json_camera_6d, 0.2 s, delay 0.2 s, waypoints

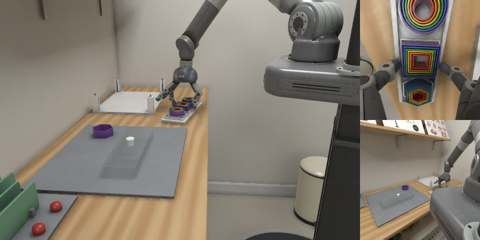R 19 -84 1449, -5 94 34, -95 -15 29, 79, tips 0 -52 176, 30 122 159, 0 50 178, -30 119 162. Camera 472, -1 -94 -35
{"arm": {"position": [0.019, -0.084, 1.449], "rotation": [-0.321, 0.312, -0.894, -0.946, -0.154, 0.285], "gripper": 0.079, "thumb": [0.000, -0.052, 0.176], "index": [0.030, 0.122, 0.159], "middle": [0.000, 0.050, 0.178], "ring": [-0.030, 0.119, 0.162]}}

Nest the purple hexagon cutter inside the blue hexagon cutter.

{"arm": {"position": [0.016, -0.125, 1.431], "rotation": [-0.321, 0.312, -0.894, -0.946, -0.154, 0.285], "gripper": 0.080, "thumb": [0.000, -0.053, 0.176], "index": [0.030, 0.124, 0.158], "middle": [0.000, 0.051, 0.178], "ring": [-0.030, 0.125, 0.157]}}
